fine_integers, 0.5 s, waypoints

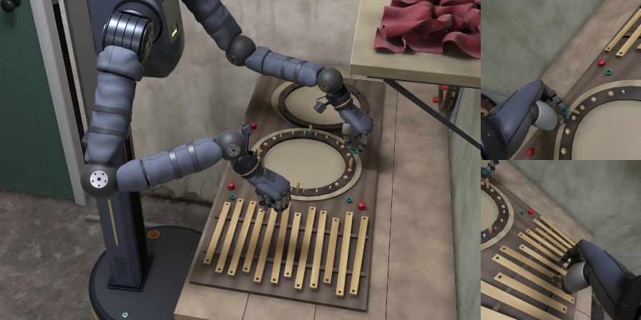R 431 -318 138, 0 0 -100, 100 -5 0, 13, tips 15 27 124, 15 66 125, 6 43 75, -10 40 66, -22 39 60. L 635 23 85, 0 0 -100, -92 38 0, 3, tips 15 -33 124, 17 -58 125, 6 -45 63, -10 -41 56, -22 -42 51. Base. Camera 541 -1525 1285, -12 76 -63, 99 15 -1
43085,-31785,13834,22792,21620,-49,1320,1511,2675,12447,1520,6643,12546,610,4347,7461,-1011,4003,6641,-2164,3922,5992,63451,2335,8489,-17457,26087,47,325,1499,-3328,12408,1650,-5806,12521,620,-4501,6304,-1028,-4136,5646,-2165,-4153,5124,0,0,0

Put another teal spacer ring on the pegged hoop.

43094,-31749,13838,22789,21618,-52,1347,1521,2641,12454,1489,6695,12551,603,4339,7461,-1016,4009,6552,-2142,3922,6006,62863,1131,8215,-17364,26175,39,0,1672,-4447,12042,1765,-4788,12162,617,-4503,6288,-1025,-4326,5552,-2122,-4157,5104,-9,0,-3
